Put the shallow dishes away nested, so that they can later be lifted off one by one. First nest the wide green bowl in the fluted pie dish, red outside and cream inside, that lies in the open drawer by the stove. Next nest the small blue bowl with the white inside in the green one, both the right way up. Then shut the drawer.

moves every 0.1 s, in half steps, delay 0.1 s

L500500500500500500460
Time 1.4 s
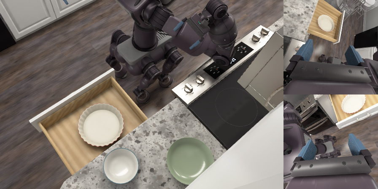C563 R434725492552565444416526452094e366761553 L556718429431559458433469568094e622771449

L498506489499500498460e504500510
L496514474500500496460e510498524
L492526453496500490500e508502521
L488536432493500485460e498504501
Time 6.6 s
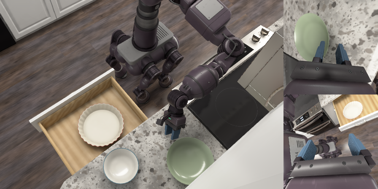C563 R433692492552565444416526452094e381716579 L548777338494577436446552567034e613731427

hold
L502500499
L504514488
L510530478
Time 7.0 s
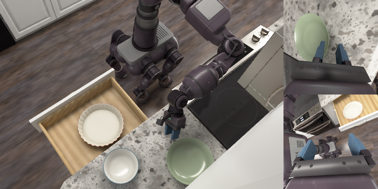C563 R434692492552565444416526452094e381716579 L549778337494576436446552567034e613732427

L515544472
L517550471
L516548476
L513536483
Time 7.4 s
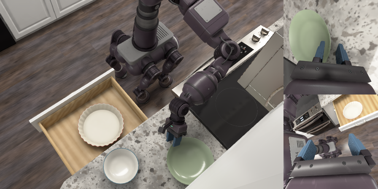C563 R434692492552565444416526452094e381716579 L552788331494577436446552567034e610738426

L508518490
hold
hold
hold
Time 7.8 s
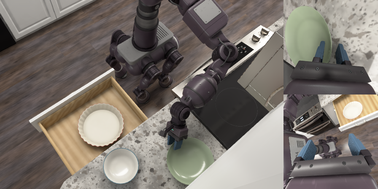C563 R434692492552565444416526452094e381716579 L553790330494576436446552567034e609739426

L500500500500500500466
hold
hold
hold
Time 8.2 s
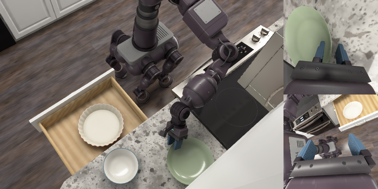C563 R434692492552565444416526452094e381716579 L553790330494576436446552567034e609739426

hold
hold
hold
hold
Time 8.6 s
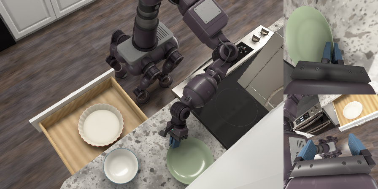C563 R434692492552565444416526452094e381716579 L553790330494576436446552566008e609739426

hold
hold
L499488503
L499468503
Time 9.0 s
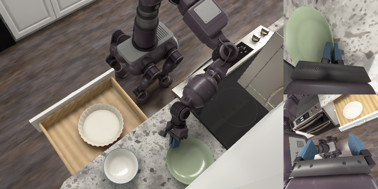C563 R434692492552565444416526452094e381716579 L553789330494577436446551567008e610739426

L492438505
L478418514496504498500
L455418530496508498500
L436432545499512498500
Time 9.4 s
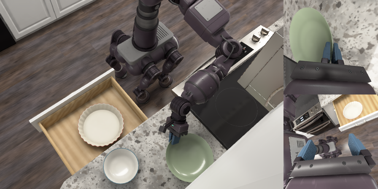C563 R434691492552565444416526452094e381716579 L548776333492577437447551568008e611730425

L422454556499514498500
L412472562497516499500
L408490567497518499500
L408496567497520499500
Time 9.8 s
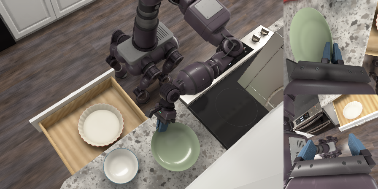C563 R434692492552565444416526452094e381716579 L531769346485577438455550574008e609728423

L409498569497520499500
L409498569497522499500
L409498569497522499500
L409498569497522499500
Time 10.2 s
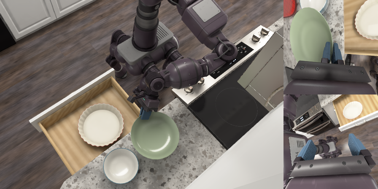C563 R434692492552565444416526452094e381716579 L512770360476577441466551579008e603733420

L409498569497524499500
L409498569497524499500
L409498569497524499500
L409498569497524499500
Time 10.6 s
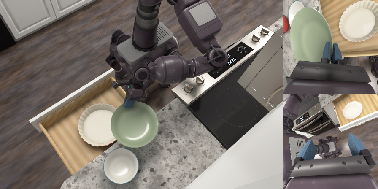C563 R434692492552565444416526452094e381716579 L493770374467577445480551584008e593740416

L408498567497524499500
L409500566498522501500
L408508564498522501500
L412520562498520501500
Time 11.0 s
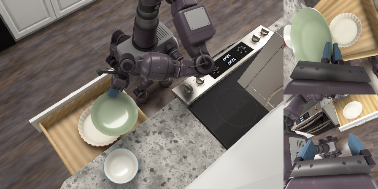C563 R434692492552565444416526452094e381716579 L473771388458577452494551586008e578748413

L425546554497518499500
L441570541497518499500
L465592527498516501500
L485602514497512502500
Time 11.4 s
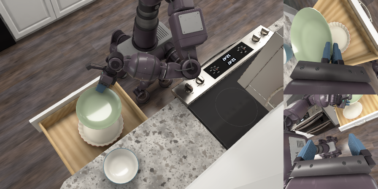C563 R434692492552565444416526452094e381716579 L460782396453577457505550586008e569755414

L500610504497508499500
L506610499497504499500
L508610495
L508608495
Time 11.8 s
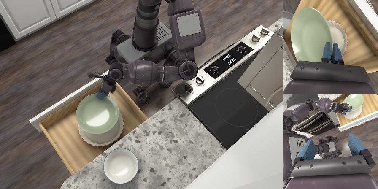C563 R434692492552565444416526452094e381716579 L460808397450577460509551586008e569767421

L507600496
L507588496
L507568496
L507544496
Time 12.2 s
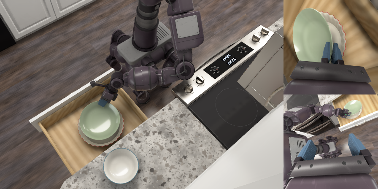C563 R434692492552565444416526452094e381716579 L460825396451577460510551586009e568773426

L503520498
hold
hold
hold
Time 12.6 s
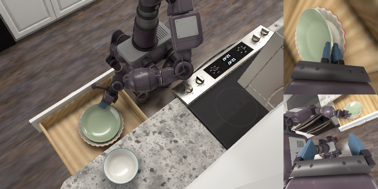C563 R434692492552565444416526452094e381716579 L461830396451577460509551586009e567775427

L502506496496500500500
L503516493
R500500500 L501522494496502500500
L501522497
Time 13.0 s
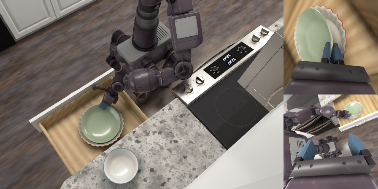C563 R434692492552565444416526452094e381716579 L461833395450576459510552585009e567776428

L500524500
L499522503
L499518503498500501500
L498514501
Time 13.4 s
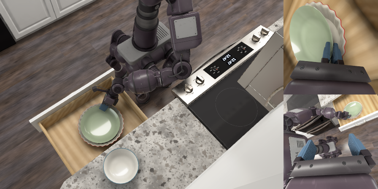C563 R434692492552565444416526452094e381716579 L461837395451576458510553585008e565778430

L500508500
hold
hold
L500500500501500502510
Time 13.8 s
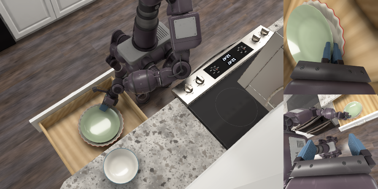C563 R434692492552565444416526452094e381716579 L461838395451576458510553584007e565778430

L500502500501500502509
hold
hold
L499500498
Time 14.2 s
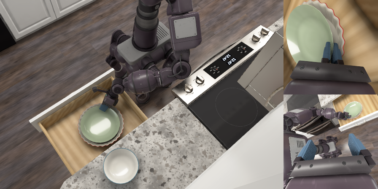C563 R434692492552565444416526452094e381716579 L461839395450576459510553584017e565778430

hold
L500498500500500500500
hold
hold
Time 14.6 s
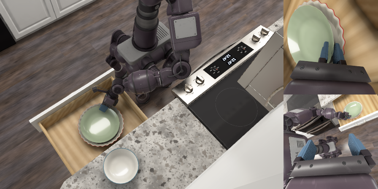C563 R434692492552565444416526452094e381716579 L461838395450576459510552585016e565778430

hold
hold
hold
L501486509
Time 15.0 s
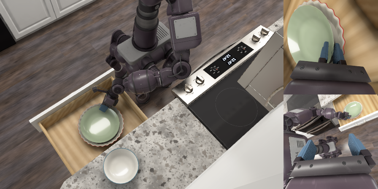C563 R434692492552565444416526452094e381716579 L461839395450576459510552585016e565778430

L502468518
L504446521
L507430519
L511412503501500502500
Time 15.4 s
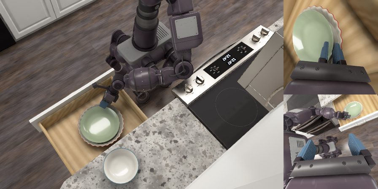C563 R434692492552565444416526452094e381716579 L462828399450576458510553584016e569776429

L515398486504502502500
L515392472504502502500
L516394464504502502500
L517396459504502502500
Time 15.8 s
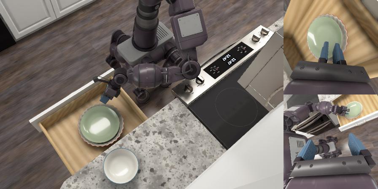C563 R434692492552565444416526452094e381716579 L465807395448576461510551586016e574764421

L521398454505502504500
L527404445505502504500
L531414436505502504500
L533426425507502503500
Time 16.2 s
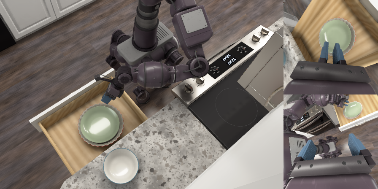C563 R434692492552565444416526452094e381716579 L469789385446576463510549587016e579753416

L537436416507502503500
L542448408505502504500
L544460404505502504500
L545470401505502504500
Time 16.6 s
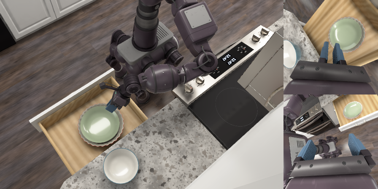C563 R434692492552565444416526452094e381716579 L479775365443576468510545589016e585738412

L545476399505502504500
L547480398505502504500
L546486400
L538496406502502503500
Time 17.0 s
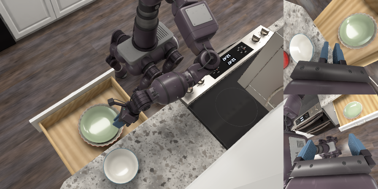C563 R434692492552565444416526452094e381716579 L488771344441575471510542590016e584735411

L529510414
L516522438
L506524464500500500500
L500516486
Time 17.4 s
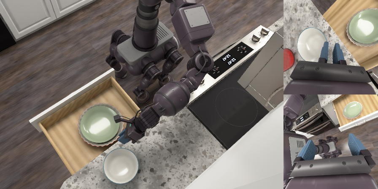C563 R434692492552565444416526452094e381716579 L493774331439575473510541591016e577738409

L500506496
hold
hold
L500514488500500500516
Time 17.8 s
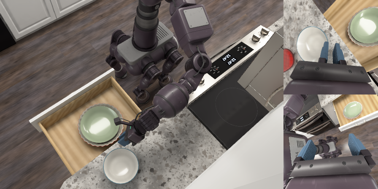C563 R434692492552565444416526452094e381716579 L492775330439575473510541591016e576738409

L499528479
L497544473
L496550472
L497546476
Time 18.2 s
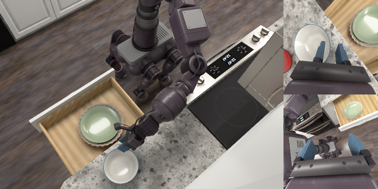C563 R434692492552565444416526452094e381716579 L492783325439575473510541591032e569742409

L498534485
L500518493
L501506497
hold
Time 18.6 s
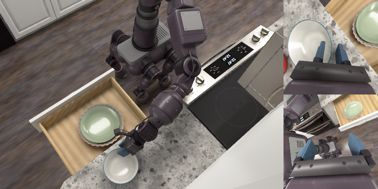C563 R434691492552565444416526452094e381716579 L492787323439575473510541591032e565744409

hold
L500500500500498500468
L500500500
hold
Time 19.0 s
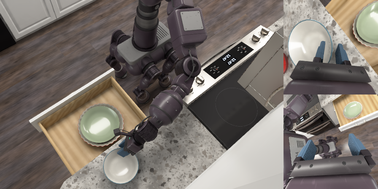C563 R434692492552565444416526452094e381716579 L492787323440575472509541591026e565744409

hold
hold
hold
hold
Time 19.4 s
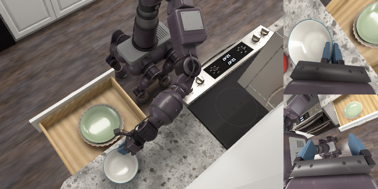C563 R434692492552565444416526452094e381716579 L492787323440575472509541591009e565744409

hold
L499484503
L497466507
L487450525
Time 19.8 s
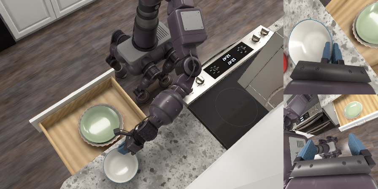C563 R434692491552565444416526452094e381716579 L492785323440575473509540591009e567743409

L479448549497502499500
L467464575497504499500e546490506
L457480590498504501500
L451496599
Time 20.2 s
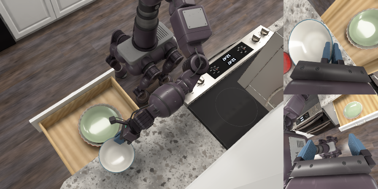C563 R434692492552565444416526452094e381716579 L485777337440575473511541590009e575740410

L452496601501504502500
L453498602500506500500
L453500602
L450502602498504501500
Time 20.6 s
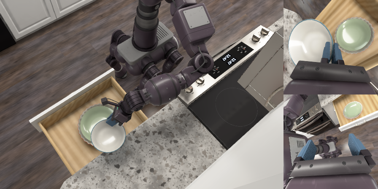C563 R434691492552565444416526452094e381716579 L475777358439575475513541590009e579740411

L452502601498504501500
L452510601500504500500
L454520597500504500500
L458544588500504500500
